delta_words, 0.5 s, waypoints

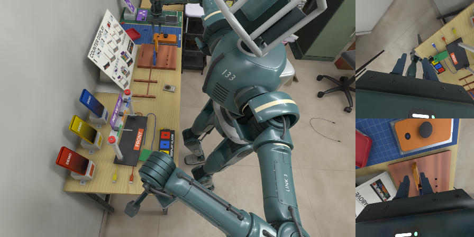R -89 794 1174, -1 100 0, 100 1 -3, 28. L -14 612 131, 2 100 -1, -58 2 82, 42. Base. Camera 906, 5 84 54, 100 -6 0

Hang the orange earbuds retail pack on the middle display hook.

R left 2 down 46 near 1 tipaway 0 L right 0 B500500500
